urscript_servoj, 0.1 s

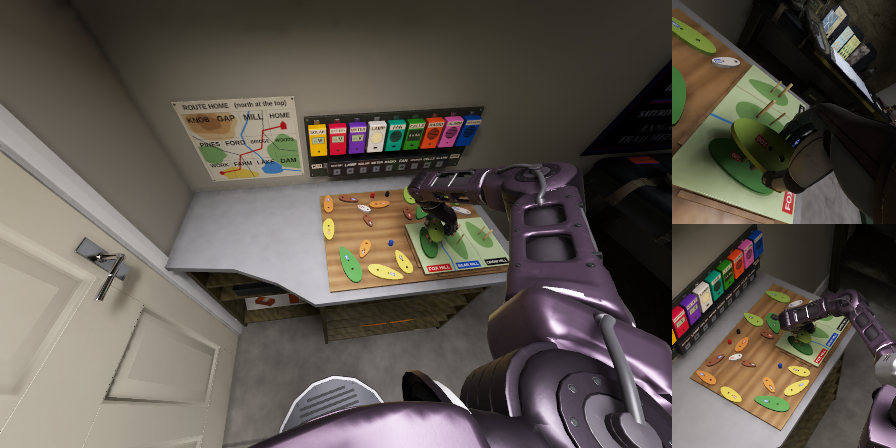R joints 87 53 -125 70 72 -78 136, 468 -469 124, 0 0 -100, -34 -94 0, 44, tips 13 12 104, 18 68 105, 3 68 105, -10 66 102, -23 64 91. Torso joints 789. Base. Head -17 50. Camera 125 -26 685, 61 -19 -77, -29 -96 0
servoj([1.5148, 0.9285, -2.1846, 1.2257, 1.2521, -1.3676, 2.3810])
rq_move(116)
set_thumb([0.013, 0.012, 0.104])
set_index([0.018, 0.068, 0.105])
set_middle([0.003, 0.068, 0.105])
set_ring([-0.010, 0.066, 0.102])
set_little([-0.023, 0.064, 0.091])
set_torso([0.789])
set_base([0.000, 0.000, 0.0000])
set_head([-0.2967, 0.8714])

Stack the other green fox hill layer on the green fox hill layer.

servoj([1.4944, 0.9179, -2.1786, 1.2006, 1.2581, -1.3582, 2.3806])
rq_move(163)
set_thumb([0.013, 0.030, 0.101])
set_index([0.018, 0.059, 0.104])
set_middle([0.004, 0.061, 0.104])
set_ring([-0.010, 0.063, 0.102])
set_little([-0.023, 0.065, 0.091])
